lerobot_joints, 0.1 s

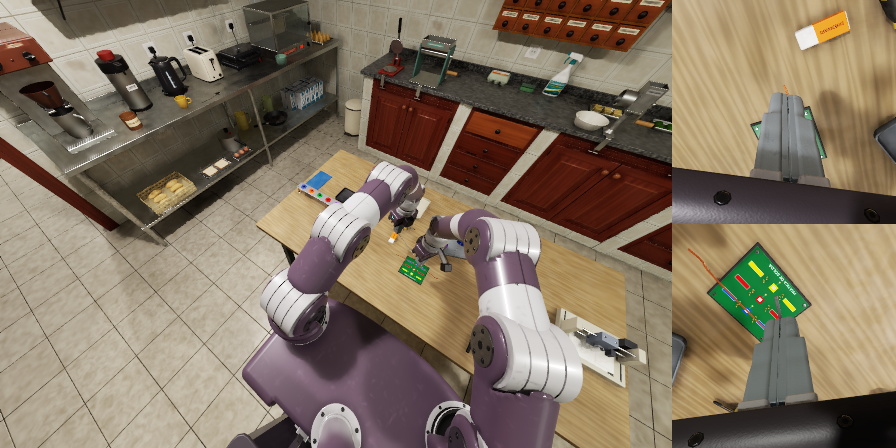R joints -26 53 19 73 0 34 -35, 490 16 954, 1 0 -100, -87 49 0, 0. L joints -4 60 16 62 0 42 -115, 568 151 954, 0 0 -100, 87 -49 0, 0. Torso joints 849. Base. Camera 3 45 1715, 47 35 -81, 60 -80 0
{"right_j1.pos": -25.5, "right_j2.pos": 53.2, "right_j3.pos": 19.5, "right_j4.pos": 72.6, "right_j5.pos": -0.1, "right_j6.pos": 34.2, "right_j7.pos": -35.0, "right_grip.pos": 0, "left_j1.pos": -4.3, "left_j2.pos": 60.1, "left_j3.pos": 16.1, "left_j4.pos": 61.7, "left_j5.pos": 0.1, "left_j6.pos": 42.1, "left_j7.pos": -115.3, "left_grip.pos": 0, "t1.pos": 849.3, "forward.pos": 0.0, "left.pos": 0.0, "turn_left.pos": 0.0}

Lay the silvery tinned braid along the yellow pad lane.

{"right_j1.pos": -23.8, "right_j2.pos": 54.1, "right_j3.pos": 20.1, "right_j4.pos": 72.6, "right_j5.pos": 0.0, "right_j6.pos": 32.8, "right_j7.pos": -41.8, "right_grip.pos": 0, "left_j1.pos": -5.2, "left_j2.pos": 59.5, "left_j3.pos": 17.6, "left_j4.pos": 63.4, "left_j5.pos": 0.2, "left_j6.pos": 39.5, "left_j7.pos": -109.5, "left_grip.pos": 0, "t1.pos": 849.2, "forward.pos": 0.1, "left.pos": -0.1, "turn_left.pos": 0.0}
